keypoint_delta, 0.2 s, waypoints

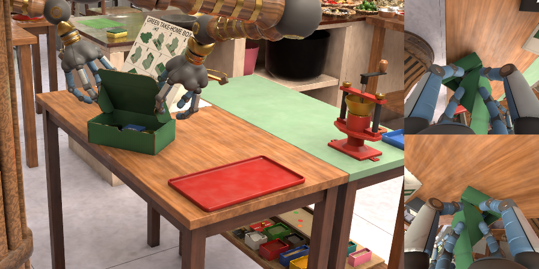R -68 593 1716, -34 90 28, -67 -2 -75, 58, tips 0 -38 179, 38 0 179, 0 39 179, -39 -1 179. L -301 594 1810, 43 90 -3, 3 1 100, 57, tips 0 37 179, 38 0 179, 0 -39 180, -39 1 179. Base. Camera 724, 1 37 93, 100 -4 0

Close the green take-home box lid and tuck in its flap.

R496516493503501502498500495t500500500i500500500m498500500r502502500 L497516493501500502499499493t500500500i500500500m498500499r501499499 B500500500
